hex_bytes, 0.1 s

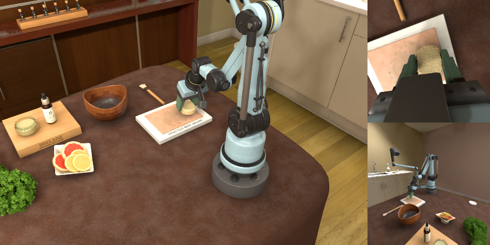R 16 652 933, -19 91 36, 89 0 46, 50. Camera 702, 1 62 79, 100 -1 0

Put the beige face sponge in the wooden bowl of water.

8007E27DC8157FF7CD7A8
